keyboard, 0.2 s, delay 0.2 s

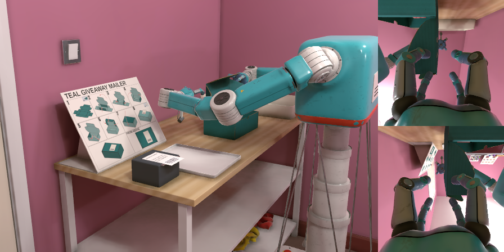R 217 359 2021, -54 16 -82, 53 -70 -49, 56, tips 0 -35 123, 34 0 123, 0 34 123, -35 0 123. L 31 363 1729, 53 18 83, -66 70 27, 56, tips 0 35 123, 35 0 123, 0 -34 123, -35 0 123. Base. Camera 535, 0 27 96, 100 0 0

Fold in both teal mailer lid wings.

R> a4 s13 L> d9 w8
